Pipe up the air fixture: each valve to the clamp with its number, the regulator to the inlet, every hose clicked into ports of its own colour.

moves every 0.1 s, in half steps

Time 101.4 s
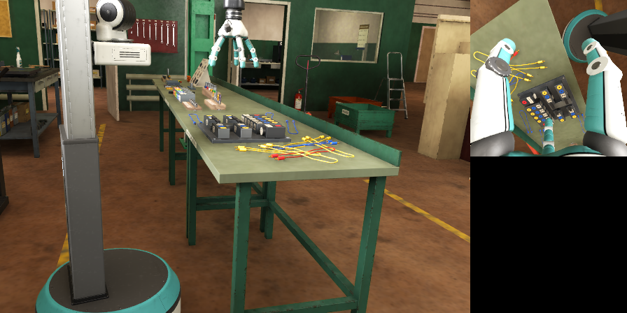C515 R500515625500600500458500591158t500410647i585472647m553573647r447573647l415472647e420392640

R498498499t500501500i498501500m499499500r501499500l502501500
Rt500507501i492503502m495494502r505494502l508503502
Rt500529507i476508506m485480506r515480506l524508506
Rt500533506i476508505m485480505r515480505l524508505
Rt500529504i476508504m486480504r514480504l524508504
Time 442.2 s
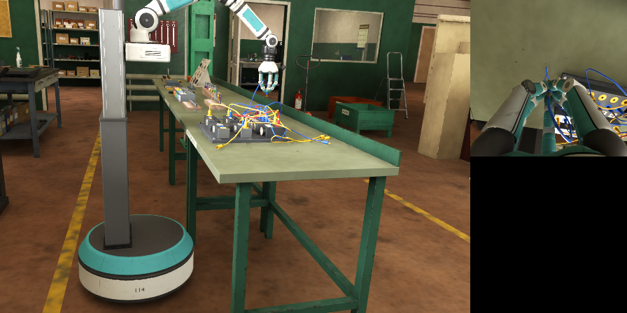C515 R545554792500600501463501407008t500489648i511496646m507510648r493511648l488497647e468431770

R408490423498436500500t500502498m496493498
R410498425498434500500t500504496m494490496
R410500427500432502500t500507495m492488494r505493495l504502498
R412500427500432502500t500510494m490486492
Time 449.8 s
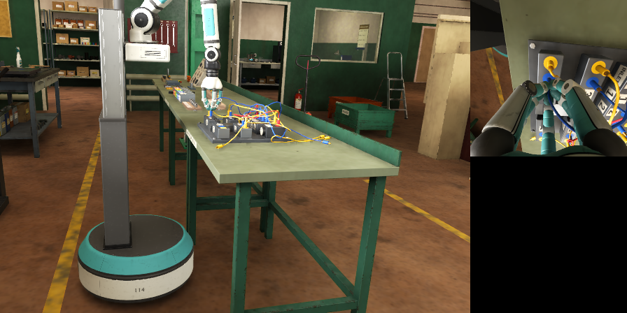C515 R476573739500600500583500444006t500491647i512496648m507509647r493509648l488497648e455411741

hold
Rl504501498
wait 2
R498506498
R498514498
R498518500
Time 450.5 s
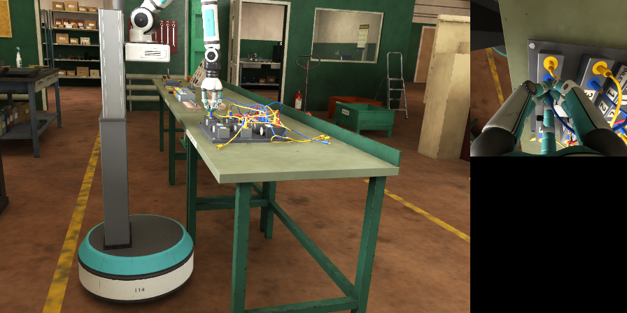C515 R476575739500600500583500444005t500490648i512496648m505509648r494509648l489497648e457412741

R498520500m499496498r501497499
R498526500t500503498m498494497r502495498
R498528500t500505497m498492496r502493497
R498524498t500506496i494502497m498491496r503492496l505501497
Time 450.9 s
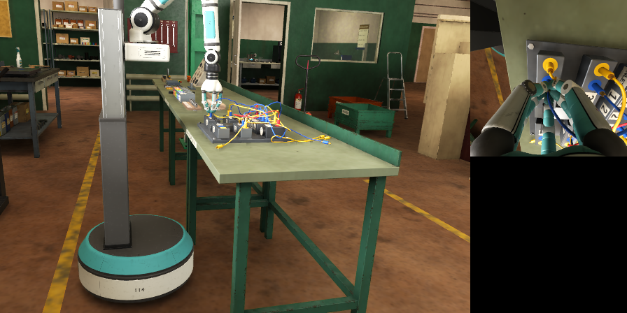C515 R476577739500600500583500444003t500490647i512496648m505508647r495508647l489496648e458414741

Rt500508496i490503495r503491496l508503496
R496516498t500510496i489504495m498493497l511504495
R496508498t500512495i489505494l510504495
R496508498
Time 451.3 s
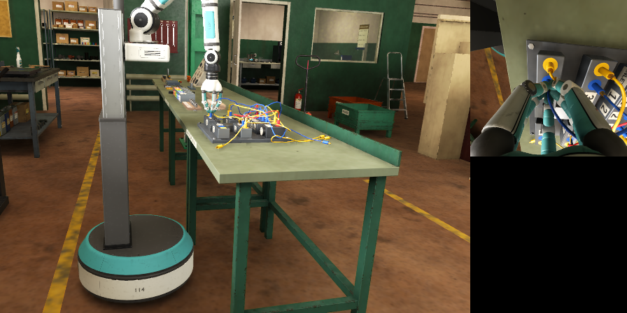C515 R476576739500600500583500444003t500490647i511496649m505508647r495508647l489496648e458414741

R498508498t500502498i495502497l503501498
Rt500503497i492502495
Rt500504496i489503493
Rt500508496i487505492m498494497
Rt500498498i492503495m504505501r496505501l493499501
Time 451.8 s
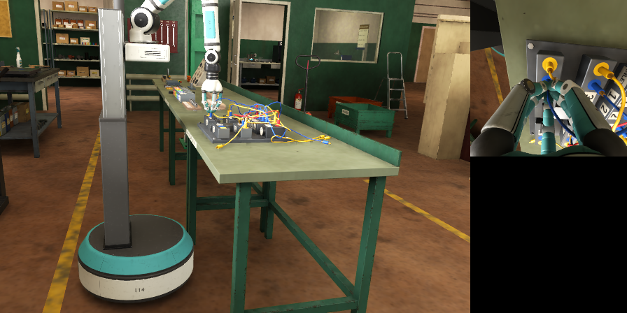C515 R476576739500600500583500444003t500489647i510496647m505507647r495507647l488495648e458414741

Rt500491499i495502496
Ri498501498m504505501r497506501
Rt500490499i502499499m504505500r497506500l498500498
Rt500490499i505498502m504506500r497506500l501500498
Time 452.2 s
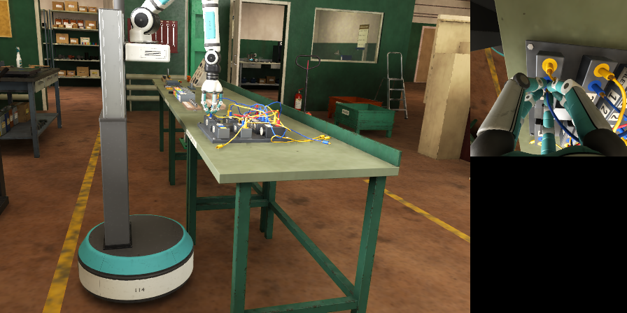C515 R476577739500600500583500444017t500480646i509496646m509512647r492512648l482495649e458414741

Rt500487500i507497504r496505500l502500498
Rt500485502m504506500r495505500
Ri503498503r497503500
Ri501499501r498502500
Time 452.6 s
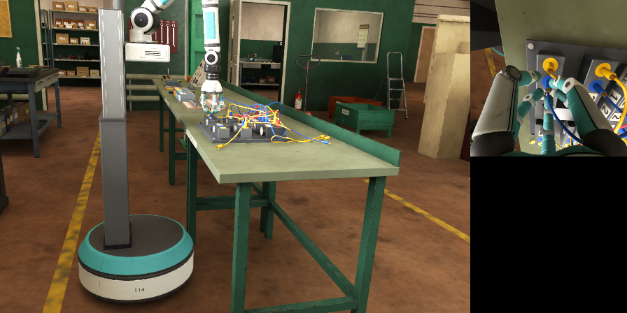C515 R476577739500600500583500444037t500465647i515494649m513518647r487518647l484495647e459414741

Ri500500499r499502500
Ri501500499
Ri501500499m500501500r499501499
Rt500501500i501500499
R498496500
R496474500
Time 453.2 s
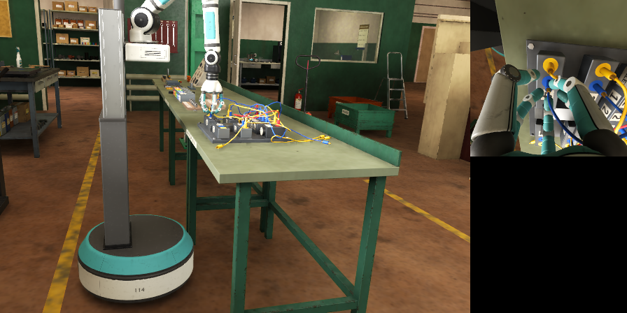C515 R476577739500600500583500444041t500463647i514495647m514519647r486519647l484495647e458414741

R496446502
R497416512500496500500
R497400530500490500500
R498420566502482502500
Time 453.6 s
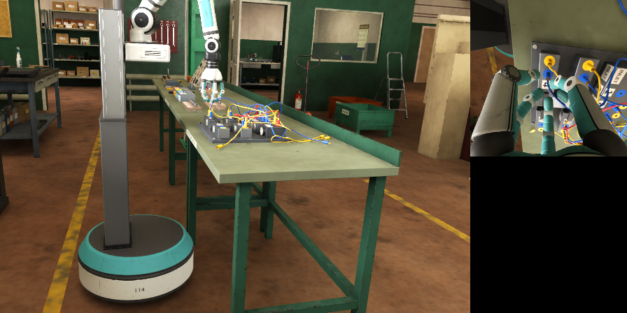C515 R476561742500600500585500447041t500464647i515495647m514520647r486519647l484495647e444401744

R500456603502476504500
R504490623502472504500
R503508627504470504500
R503514627503468506500
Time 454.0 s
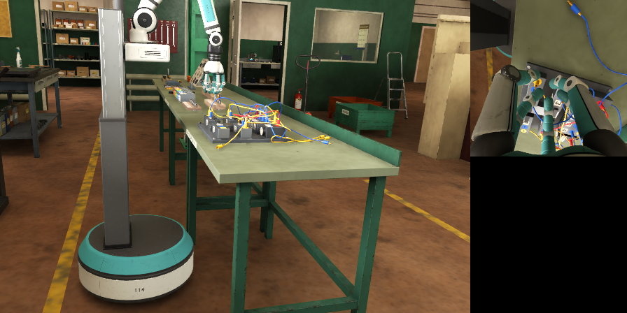C515 R476556767497600500594503465041t500464647i515495647m514520647r486519647l484495647e440399758

R501518627503468506500
R502526625504470504500
R501540617504476504500
R501564593504484502500
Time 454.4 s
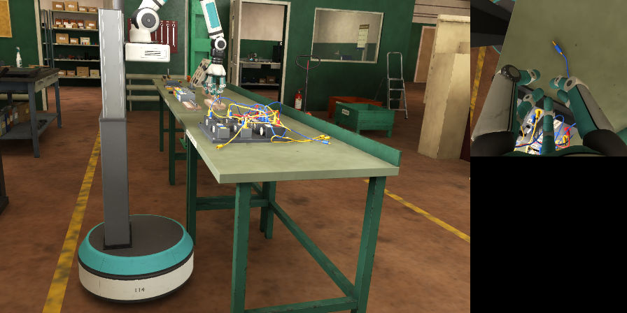C515 R477562793493600500599507486041t500464647i515495647m514520647r486519647l484495647e444406774

R501584563502490502500
R500576532
R499552512
R498526500
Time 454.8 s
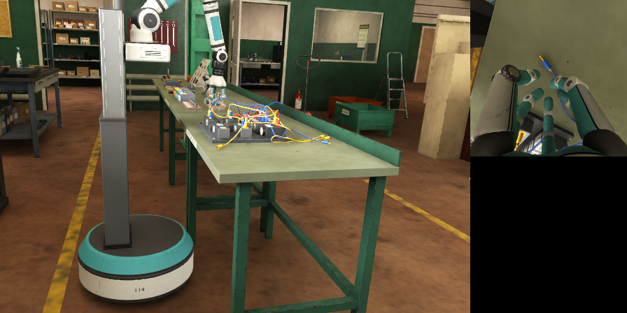C515 R477577803491600500599509490041t500464647i515495647m514520647r486519647l484495647e453419784

R498508498502500498500
hold
hold
hold
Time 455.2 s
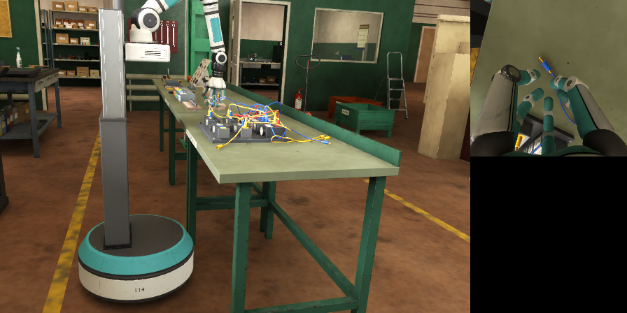C515 R477578803492600500599508490041t500464647i515495647m514520647r486519647l484495647e453419785

R494520499
R490544503
R487560505
R487564505
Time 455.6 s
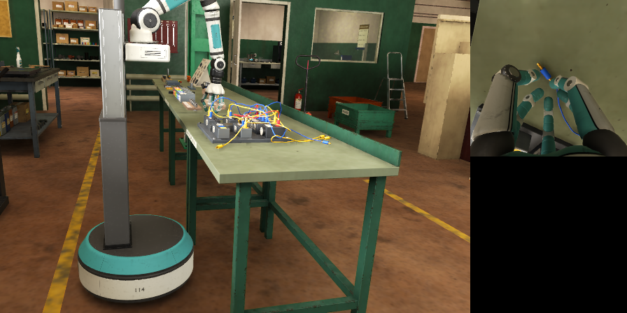C515 R475589804492600500599508490041t500464647i515495647m514520647r486519647l484495647e457426788

R492550503
R494532499
R496520498
R498516498
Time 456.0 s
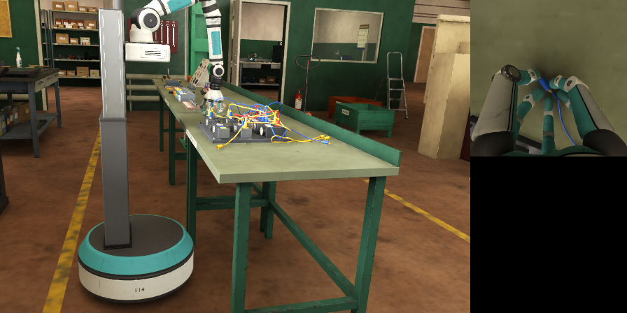C515 R474596804492600500599508490041t500464647i515495647m514520647r486519647l484495647e460433791

R500508498
R500502498t500500499
Rm501501500
Rt500500498m502502500r500501500
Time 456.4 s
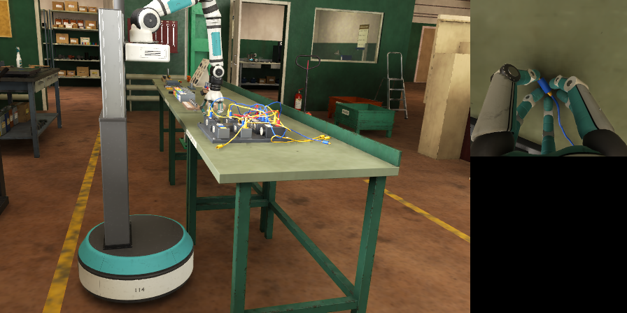C515 R474596804492600500599508490040t500463646i515495647m514519646r486519646l484495647e461434792

Rt500501499m503503501
Rm503504501r500502501
Rt500502501r500503502
Rt500503501i498501500m503504502
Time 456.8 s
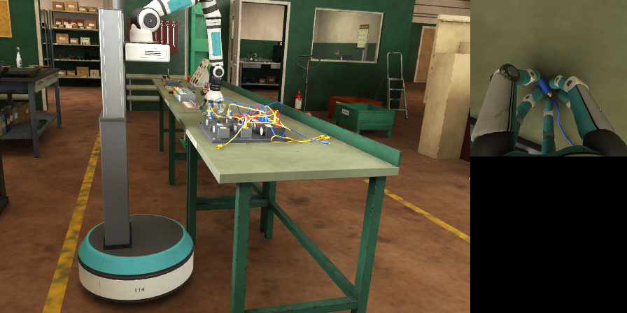C515 R474596804492600500599508490041t500464646i515495647m515520646r486519646l484495647e461435792

Ri495502499m501503502r500503502l504501500
Rt500501501i495502498m500501501r500504501l504501499
Rt500499501i494502497m498499501l504502499
Rt500496501i493502497r499505501l506502498
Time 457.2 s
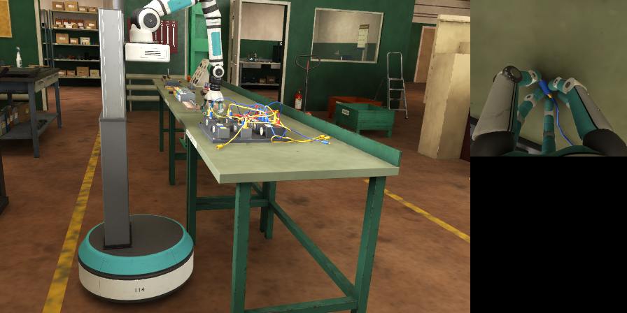C515 R474596804492600500599508490040t500466647i512496646m515520647r486521647l486495647e461434792

Rt500494501m497498501
Rt500493500m498498500r498502501
hold
hold
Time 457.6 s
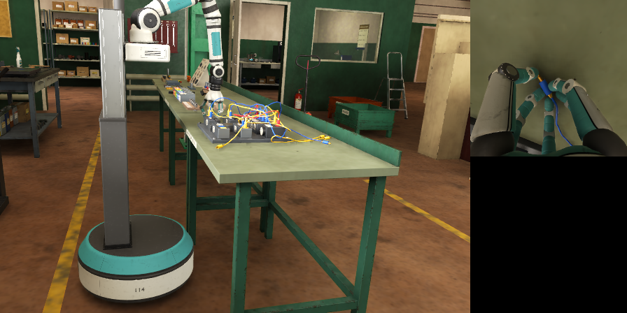C515 R474596805493600501599507490043t500459647i511498647m512518647r486521647l486496648e461434792

Rt500504500m503502500r499497500
Rr498496500
Rr498495500
Rm503502500r497496500
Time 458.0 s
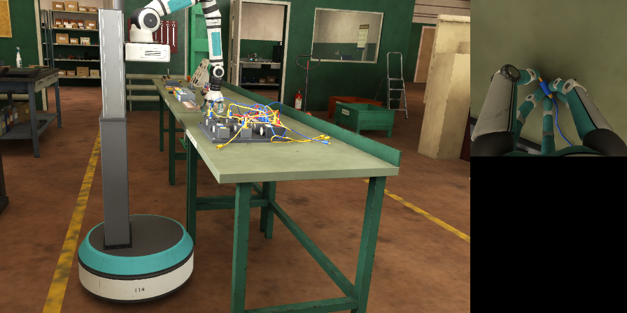C515 R474597804492600500599508490040t500462647i511498646m514519646r486518646l486497648e461435792

Rt500502499m503503501r498499501
R496490498500498498500t500503498m503504501r498502501
R496472498501498492500t500504497r500506501
R496462498499500490500t500501499m500501500r501505500
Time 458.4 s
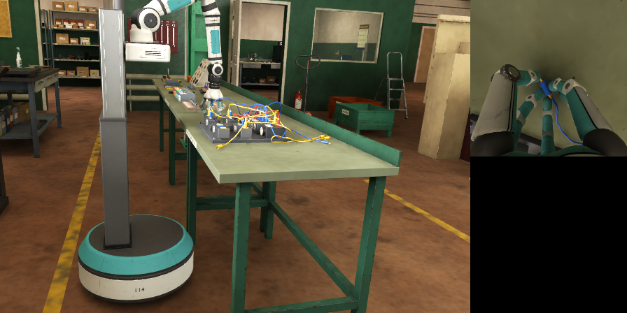C515 R474593804496600501600504491042t500466645i511498647m517522647r484519647l486497648e459432792

R498462498499502490500t500498501m498499500r502502500
R498474498m498498500
R498488498500500498500
hold
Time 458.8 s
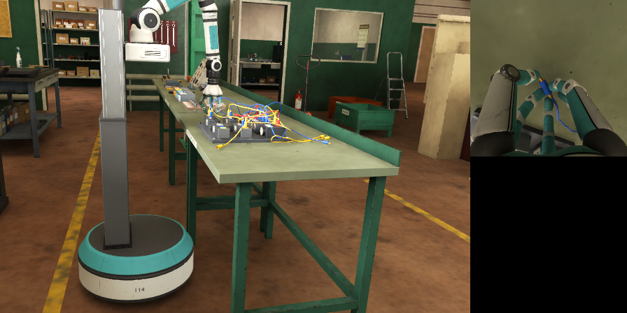C515 R474589804500600500600500491042t500464646i511498647m515521647r485520647l486497648e456427791

hold
Rt500502500
Rt500511503m495493500r505493500
hold
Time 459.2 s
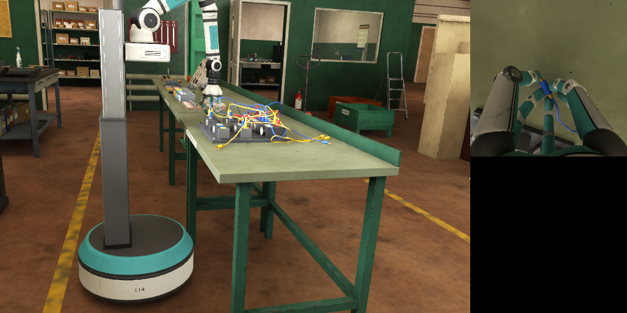C515 R474589804500600500600500491035t500469648i511498647m513518647r487518647l486497648e456427791

Rt500511503m495493500r505493500
Rt500512502m495493500r505493500
Rt500512500m495493499r505493499
Rt500513500m495493499r505493499
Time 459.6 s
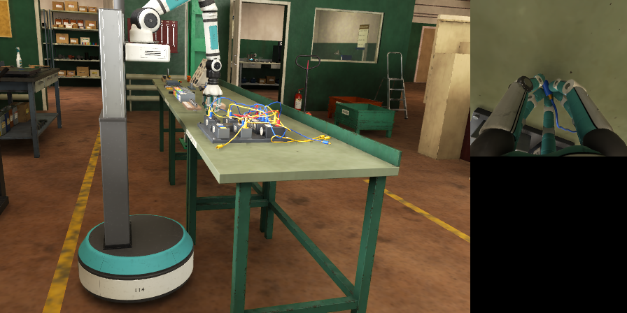C515 R474589804500600500600500491018t500478652i511498646m508512648r491512649l486497648e456427791

Rt500521494r505493499
Rt500514492r505492497
Rt500508493i495502497r507489494
Rt500501495m496493496r509486490
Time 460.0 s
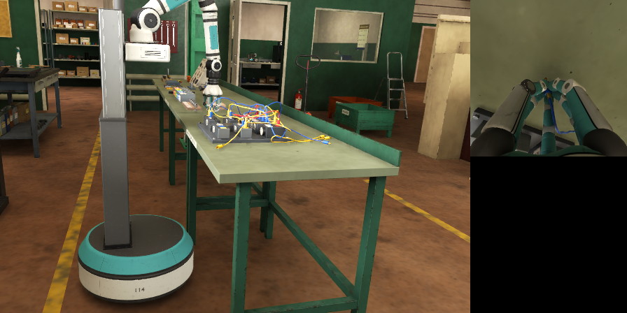C515 R474589804500600500600500491010t500486648i511497647m507510648r493510649l486497648e456427791

Rt500504493m494490494r509486491
Rt500509491i494503497m492488493
Rt500514490m491488492r508489492
R500494498t500518492i494505497m489487491r508489493
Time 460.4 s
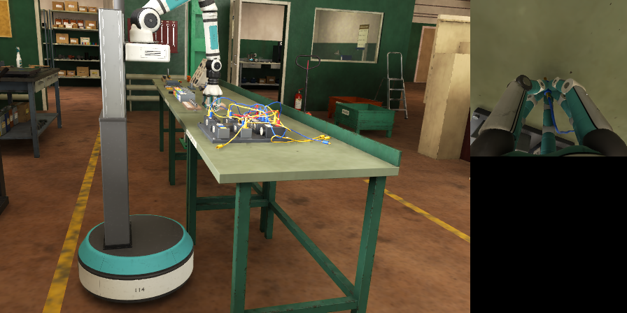C515 R474589804500600500600500491007t500486645i511496647m506508648r493509648l487496648e456427791

R500474498t500519494m488486489l506502497
R498448498t500516497m487485487l506501497
R496416498t500517496r508487491
R498392496500498500500t500518494i495501497m489482487
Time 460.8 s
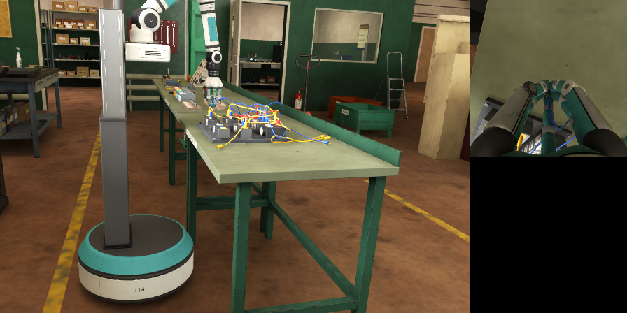C515 R474578805500600500600500491007t500489649i511498647m505509648r492510650l486496648e450418787

R502380486500494500500t500519491m490481487r510487491
R503382472500490500500
R506398444500484500500t500497497m500496498
R512420415498478500500t500487500m500493496
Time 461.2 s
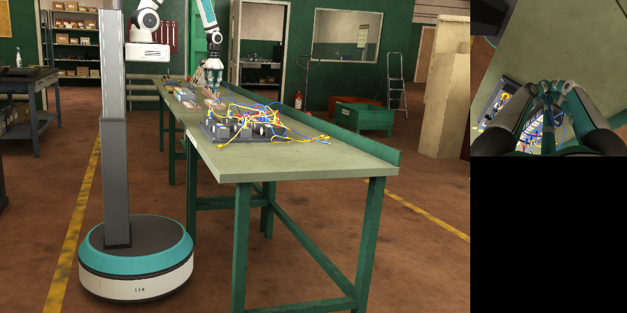C515 R475551796500600501600500500008t500487650i511497647m506509648r493509649l486495648e435400773

R516452393498476502500t500488499m500491494
R518478381500474502500t500492496i494504496m498490493r507490493l506503497
R518492377500472500500t500506496i492506495m495491494r506492495l505504497
R518498375498470498500t500511498m495497498r504495497
